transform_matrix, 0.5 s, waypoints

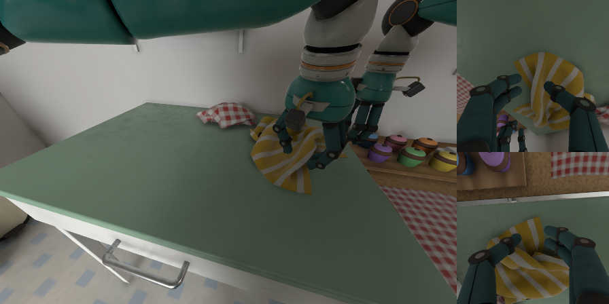R 552 -317 867, 1 0 -100, -96 27 -1, 36, tips 0 -27 145, 12 26 147, -12 26 147. L 438 -143 886, 16 -14 -98, 70 71 1, 35, tips 0 27 146, 12 -26 147, -12 -26 147. Base. Head 0 36. Camera 196 0 1061, 81 0 -58, 0 -100 0
right matrix: -0.265 -0.964 0.008 0.552 -0.964 0.265 0.003 -0.317 -0.005 -0.007 -1.000 0.867; gripper: 0.036; thumb: 0.000 -0.027 0.145; index: 0.012 0.026 0.147; middle: -0.012 0.026 0.147
left matrix: -0.693 0.704 0.157 0.438 0.691 0.710 -0.135 -0.143 -0.207 0.014 -0.978 0.886; gripper: 0.035; thumb: 0.000 0.027 0.146; index: 0.012 -0.026 0.147; middle: -0.012 -0.026 0.147
base: 0.000 0.000 0.000
head: -0.001 0.621

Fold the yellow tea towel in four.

right matrix: -0.156 -0.987 0.027 0.559 -0.988 0.156 0.000 -0.314 -0.004 -0.026 -1.000 0.853; index: 0.012 0.025 0.147; middle: -0.012 0.027 0.147
left matrix: -0.865 0.492 0.101 0.433 0.492 0.870 -0.032 -0.149 -0.104 0.022 -0.994 0.861; gripper: 0.036
base: 0.000 0.000 0.001
head: -0.004 0.624
